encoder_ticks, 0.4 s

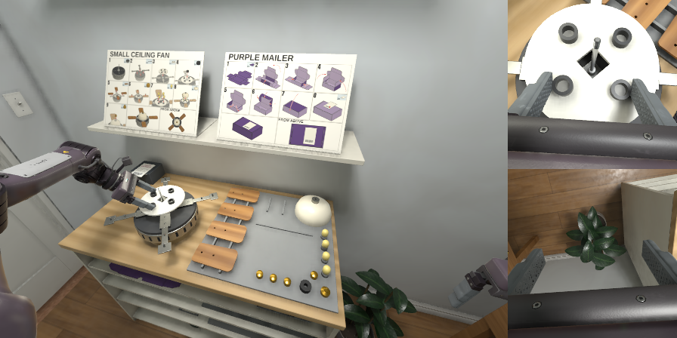R joints 145 61 -145 110 -78 21 129, 434 -357 1055, 0 0 -100, 0 100 0, 110. L joints 106 70 -129 49 -53 57 -148, 532 567 990, 40 -51 -76, -79 -62 0, 87. Torso joints 764. Base. Head 19 34. Camera 139 30 1493, 78 26 -56, 32 -95 0
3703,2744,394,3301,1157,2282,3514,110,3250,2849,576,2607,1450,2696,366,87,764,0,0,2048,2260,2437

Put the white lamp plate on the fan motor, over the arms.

3704,2745,394,3302,1157,2282,3514,110,3172,2850,610,2605,1521,2696,398,77,764,0,0,2048,2260,2437
